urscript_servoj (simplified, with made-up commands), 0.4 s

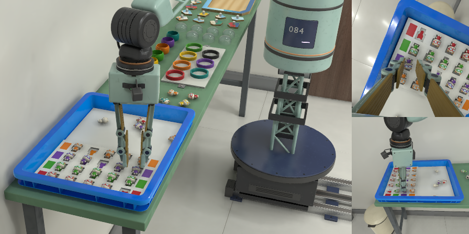R joints 18 78 33 4 63 -35, 1117 -331 63, 12 2 -99, 27 -96 1, 31. Torso joints 201. Camera 2162 66 847, -83 -23 -51, -28 96 3
servoj([0.3130, 1.3581, 0.5721, 0.0650, 1.1078, -0.6166])
rq_move(210)
set_torso([0.201])

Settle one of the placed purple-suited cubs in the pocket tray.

servoj([0.3113, 1.3774, 0.5381, 0.0720, 1.1373, -0.6254])
